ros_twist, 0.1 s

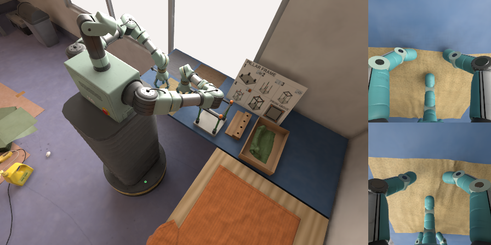R 451 -152 829, 0 0 -100, -87 50 0, 48, tips 0 -32 147, 28 16 146, -27 16 146. L 448 40 815, 0 0 -100, 86 50 0, 48, tips 0 32 146, 28 -16 146, -28 -16 146. Base. Camera -289 -614 1875, 46 27 -85, 59 -80 7

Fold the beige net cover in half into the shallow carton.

right_twist: {linear: {x: -0.001, y: -0.002, z: -0.006}, angular: {x: 0.00, y: 0.00, z: 0.00}}
right_gripper: {position: 0.048}
right_thumb: {thumb_x: 0.000, thumb_y: 0.000, thumb_z: 0.000}
right_index: {index_x: 0.000, index_y: 0.000, index_z: 0.000}
right_middle: {middle_x: 0.000, middle_y: 0.000, middle_z: 0.000}
left_twist: {linear: {x: 0.000, y: 0.000, z: 0.000}, angular: {x: 0.00, y: 0.00, z: 0.00}}
left_gripper: {position: 0.052}
left_thumb: {thumb_x: 0.000, thumb_y: 0.000, thumb_z: 0.000}
left_index: {index_x: -0.028, index_y: -0.002, index_z: -0.001}
left_middle: {middle_x: 0.000, middle_y: 0.000, middle_z: 0.000}
cmd_vel: {linear: {x: 0.000, y: 0.000}, angular: {z: 0.00}}
